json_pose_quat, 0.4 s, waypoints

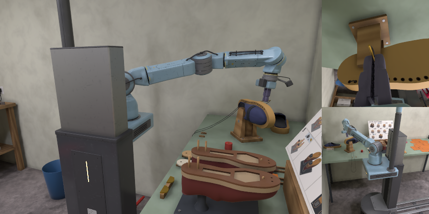R 296 -647 1001, -6 10 -99, -87 -50 0, 2. Base. Camera -826 -557 1222, 90 36 -24, 37 -93 -2
{"arm": {"position": [0.296, -0.647, 1.001], "rotation": [0.028, -0.864, 0.500, 0.051], "gripper": 0.002}, "base": [0.000, 0.000, 0.000]}

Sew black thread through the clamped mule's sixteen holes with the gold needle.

{"arm": {"position": [0.296, -0.644, 1.001], "rotation": [0.027, -0.865, 0.499, 0.051], "gripper": 0.000}}
